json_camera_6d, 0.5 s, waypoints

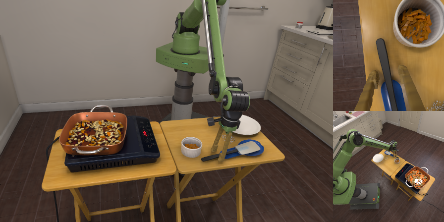R 216 178 1013, -15 84 52, -36 -54 76, 42. Camera 667, 5 -87 -49
{"arm": {"position": [0.216, 0.178, 1.013], "rotation": [-0.922, 0.071, -0.380, -0.356, -0.537, 0.765], "gripper": 0.042}}

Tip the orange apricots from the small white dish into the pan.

{"arm": {"position": [0.199, 0.097, 0.966], "rotation": [-0.838, -0.265, -0.477, -0.254, -0.584, 0.771], "gripper": 0.042}}
